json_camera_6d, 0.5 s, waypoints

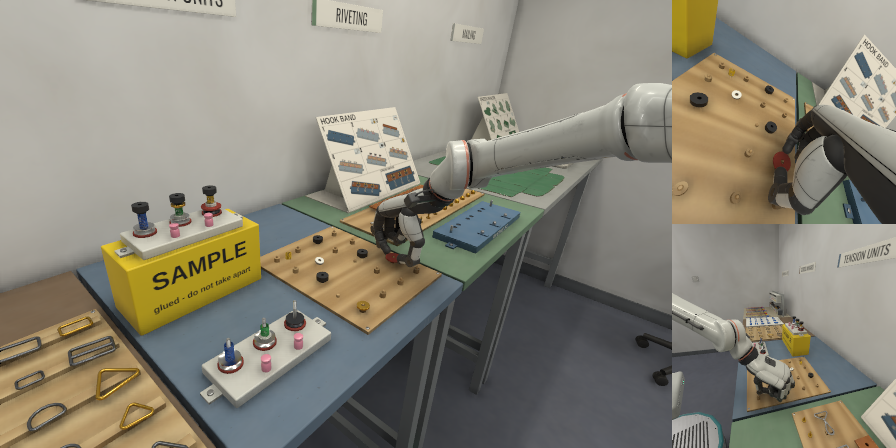R 133 79 867, -5 90 42, -54 -38 75, 15, tips 24 38 155, 25 88 157, 9 61 101, -14 57 90, -30 57 81. Camera 441, 5 -91 -42
{"arm": {"position": [0.133, 0.079, 0.867], "rotation": [-0.838, 0.196, -0.510, -0.544, -0.378, 0.749], "gripper": 0.015, "thumb": [0.024, 0.038, 0.155], "index": [0.025, 0.088, 0.157], "middle": [0.009, 0.061, 0.101], "ring": [-0.014, 0.057, 0.090], "little": [-0.030, 0.057, 0.081]}}

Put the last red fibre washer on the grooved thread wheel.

{"arm": {"position": [0.134, 0.063, 0.859], "rotation": [-0.835, 0.199, -0.514, -0.549, -0.373, 0.748], "gripper": 0.001, "thumb": [0.025, 0.043, 0.154], "index": [0.026, 0.083, 0.155], "middle": [0.009, 0.061, 0.092], "ring": [-0.014, 0.059, 0.083], "little": [-0.030, 0.058, 0.075]}}
